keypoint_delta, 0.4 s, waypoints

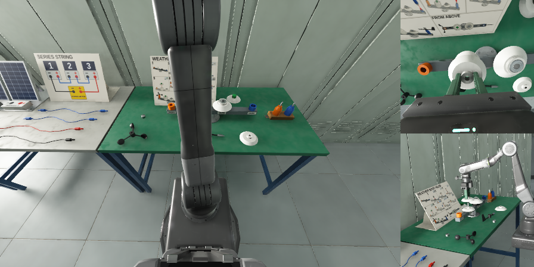R -16 410 633, 0 100 0, 100 0 -1, 29. Base. Head 0 50. Camera 588, 0 77 64, 100 0 0

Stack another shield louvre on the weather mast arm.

R500526500528500500471500501 B500500500
